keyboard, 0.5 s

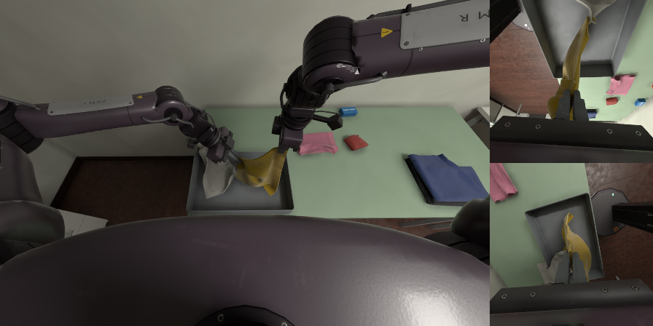R 112 417 270, -4 100 0, -17 0 -98, 4. L -27 520 290, 55 83 -9, 17 0 98, 5. Base. Head 0 62. Camera 851, 0 88 47, 100 0 0

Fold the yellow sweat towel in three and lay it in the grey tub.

R> d36 f33 s3 i1 j3 z2 L> d3 r16 w3 i2 j12 x5
